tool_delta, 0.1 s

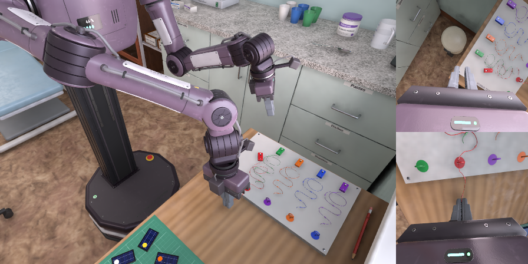R 77 593 354, 13 98 -13, 72 -18 -67, 1. L 229 496 624, 32 94 -9, -26 0 -97, 12. Camera 611, 0 69 73, 100 1 0

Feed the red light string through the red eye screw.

R469502501504500500499 L500500500500500500500
